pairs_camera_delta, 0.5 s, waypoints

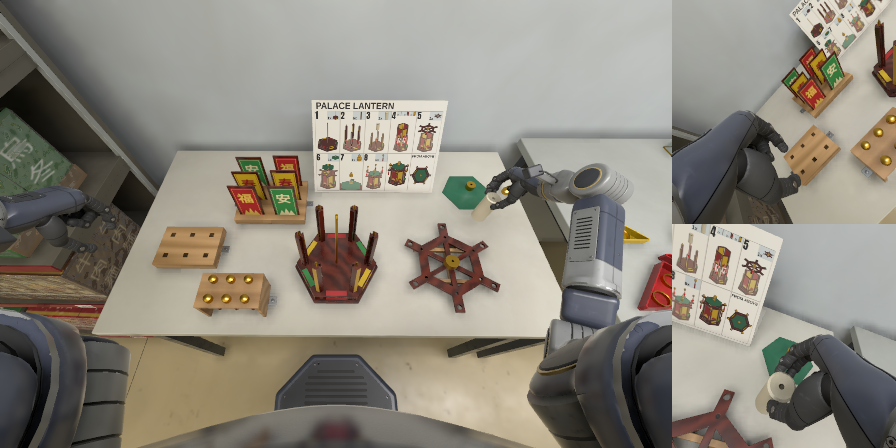R 424 -70 716, -29 47 83, 14 -84 53, 32, tips 16 21 124, 24 67 125, 6 69 125, -10 41 57, -22 41 52. L -429 20 481, -1 54 84, -26 81 -52, 19, tips 15 -23 124, 16 -71 126, 7 -43 74, -10 -40 66, -22 -39 60. Base. Head 0 57. Camera 749, 0 -54 -84

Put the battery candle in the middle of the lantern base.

R: position x=-107 y=-5 z=-63 rotation rx=-0.3 ry=-5.0 rz=-8.1 grip=-15 thumb thumb_x=+2 thumb_y=+19 thumb_z=-5 index index_x=-1 index_y=-9 index_z=-3 middle middle_x=+0 middle_y=-9 middle_z=-3 ring ring_x=-1 ring_y=+3 ring_z=-1 little little_x=+0 little_y=+1 little_z=+0 | L: position x=+0 y=+0 z=+0 rotation rx=+0.1 ry=+0.0 rz=+0.2 grip=+1 thumb thumb_x=+0 thumb_y=+0 thumb_z=+0 index index_x=+0 index_y=+0 index_z=+0 middle middle_x=+0 middle_y=+0 middle_z=+0 ring ring_x=+0 ring_y=+0 ring_z=+0 little little_x=+0 little_y=+0 little_z=+0 | head pan=+0.1 tilt=-0.1
